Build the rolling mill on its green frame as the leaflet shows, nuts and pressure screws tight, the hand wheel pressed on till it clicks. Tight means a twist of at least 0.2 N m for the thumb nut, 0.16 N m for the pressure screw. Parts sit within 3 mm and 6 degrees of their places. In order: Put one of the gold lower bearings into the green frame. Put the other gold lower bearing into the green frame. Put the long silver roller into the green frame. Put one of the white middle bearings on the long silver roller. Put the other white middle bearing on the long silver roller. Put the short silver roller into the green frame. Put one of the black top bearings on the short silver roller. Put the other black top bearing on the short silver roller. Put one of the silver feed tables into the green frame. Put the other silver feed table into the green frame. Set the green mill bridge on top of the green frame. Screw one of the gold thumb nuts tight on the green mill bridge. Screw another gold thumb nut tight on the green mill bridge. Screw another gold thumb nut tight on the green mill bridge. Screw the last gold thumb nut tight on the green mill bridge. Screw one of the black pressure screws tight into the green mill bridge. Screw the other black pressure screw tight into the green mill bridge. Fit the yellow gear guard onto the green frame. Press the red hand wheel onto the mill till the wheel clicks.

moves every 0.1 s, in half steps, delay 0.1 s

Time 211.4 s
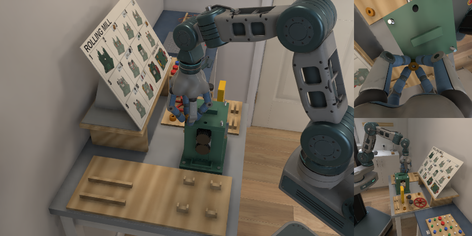C539 R510670459500600498517498401022t500479656i522500656m500520658r481500657e566580423

R500500500500578500500t500513493i477500488m500474485r524500486
R500500500500608500500t500515492i474500485m500471482r528500483
R500500500500618500500i474500485m500471482r527500483
R500498500500620500500
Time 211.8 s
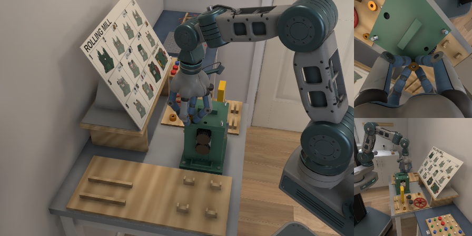C539 R510670460499600498460498408019t500481655i520500656m500519657r483500657e566579423

R500498500500620500500
R500498500500618500500
R502498501500618500500e504506491
R507500503498622499500t500518491m500479487r528500482
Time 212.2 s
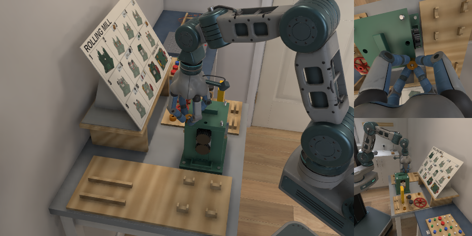C539 R509670459497600500405497470019t500476656i520500656m500513655r482500657e567579422

R510500502500624500500t500520491i476500486m500482489r526500484
R508500501498622499500
R509500500498620499500i475499485m500481488r526499483
R507500499498620499500i475498485r526498483
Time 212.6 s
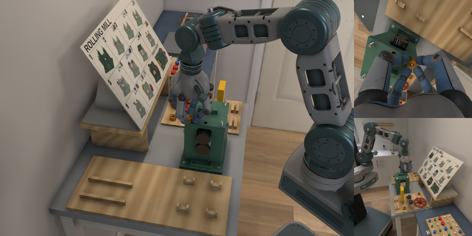C539 R509670460498600501417497556019t500476656i520500656m500514655r483500657e567580421

R506500496500620500500i475498485r526498483
R505500494500618500500t500520490i475498485r526498483e499508493
R503500493500618500500i475497485m500481489r526497483
R501500494500618500500i475497485m500482489r526497483
